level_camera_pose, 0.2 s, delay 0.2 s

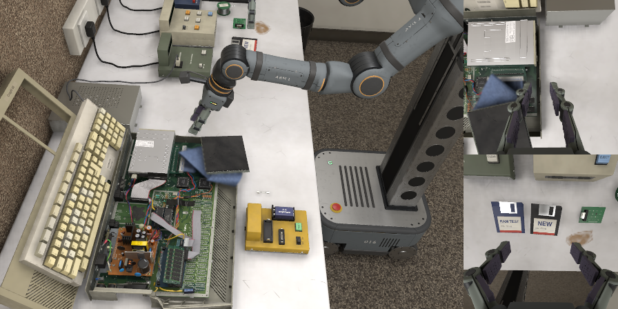R 94 808 1307, 0 100 0, 5 0 100, 106. L -68 835 833, -42 91 2, 5 0 100, 36. Camera 926, 3 76 65, 100 -4 0
R523702577500600500505500600106 L483709458458591502505500600036

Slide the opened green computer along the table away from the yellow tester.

L477715458462592501505501600014
